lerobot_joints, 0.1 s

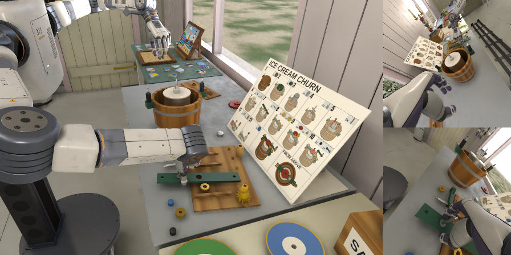R joints 67 63 -87 84 119 -58 -79, 510 -318 800, 0 0 -100, 10 100 0, 32, tips 15 23 124, 24 70 126, 6 70 125, -9 40 58, -21 40 53. L joints 102 70 -98 112 110 -58 -25, 488 239 1012, 0 0 -100, -45 89 0, 35, tips 15 -22 125, 24 -72 126, 6 -71 125, -10 -40 66, -21 -39 60. Torso joints 668. Base. Camera 431 -895 1341, 15 83 -53, 98 -18 0
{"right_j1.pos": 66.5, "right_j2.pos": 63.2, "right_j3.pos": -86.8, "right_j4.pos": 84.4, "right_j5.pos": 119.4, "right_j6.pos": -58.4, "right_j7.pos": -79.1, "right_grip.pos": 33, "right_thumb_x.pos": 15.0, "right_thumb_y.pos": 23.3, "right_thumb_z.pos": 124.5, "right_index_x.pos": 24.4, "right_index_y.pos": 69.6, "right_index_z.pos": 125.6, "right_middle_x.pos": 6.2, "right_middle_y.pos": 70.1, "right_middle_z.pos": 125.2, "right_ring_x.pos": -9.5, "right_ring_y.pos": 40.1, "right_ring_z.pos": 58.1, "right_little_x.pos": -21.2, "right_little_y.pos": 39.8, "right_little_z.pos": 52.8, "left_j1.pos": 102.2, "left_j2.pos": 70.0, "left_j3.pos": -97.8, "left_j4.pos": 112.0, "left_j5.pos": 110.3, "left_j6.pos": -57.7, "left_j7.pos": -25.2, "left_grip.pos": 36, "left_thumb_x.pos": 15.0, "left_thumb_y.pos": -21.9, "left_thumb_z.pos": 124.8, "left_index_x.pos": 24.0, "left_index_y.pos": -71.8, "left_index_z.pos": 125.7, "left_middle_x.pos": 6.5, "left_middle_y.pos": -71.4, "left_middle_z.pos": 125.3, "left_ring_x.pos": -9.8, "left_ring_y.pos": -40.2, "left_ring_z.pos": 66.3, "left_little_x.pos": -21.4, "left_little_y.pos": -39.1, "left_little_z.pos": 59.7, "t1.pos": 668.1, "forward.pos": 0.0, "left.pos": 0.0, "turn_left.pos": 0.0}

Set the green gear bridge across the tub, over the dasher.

{"right_j1.pos": 67.6, "right_j2.pos": 63.7, "right_j3.pos": -86.3, "right_j4.pos": 85.5, "right_j5.pos": 119.1, "right_j6.pos": -59.4, "right_j7.pos": -77.7, "right_grip.pos": 17, "right_thumb_x.pos": 18.8, "right_thumb_y.pos": 58.3, "right_thumb_z.pos": 111.5, "right_index_x.pos": 22.0, "right_index_y.pos": 50.8, "right_index_z.pos": 119.7, "right_middle_x.pos": 5.2, "right_middle_y.pos": 54.2, "right_middle_z.pos": 119.1, "right_ring_x.pos": -9.5, "right_ring_y.pos": 40.6, "right_ring_z.pos": 57.1, "right_little_x.pos": -21.1, "right_little_y.pos": 40.6, "right_little_z.pos": 51.9, "left_j1.pos": 102.2, "left_j2.pos": 70.0, "left_j3.pos": -97.8, "left_j4.pos": 112.0, "left_j5.pos": 110.3, "left_j6.pos": -57.6, "left_j7.pos": -25.2, "left_grip.pos": 36, "left_thumb_x.pos": 15.1, "left_thumb_y.pos": -21.9, "left_thumb_z.pos": 124.8, "left_index_x.pos": 24.0, "left_index_y.pos": -71.4, "left_index_z.pos": 125.7, "left_middle_x.pos": 6.4, "left_middle_y.pos": -71.5, "left_middle_z.pos": 125.2, "left_ring_x.pos": -9.8, "left_ring_y.pos": -40.2, "left_ring_z.pos": 66.4, "left_little_x.pos": -21.4, "left_little_y.pos": -38.7, "left_little_z.pos": 59.7, "t1.pos": 668.3, "forward.pos": 0.0, "left.pos": 0.0, "turn_left.pos": 0.0}
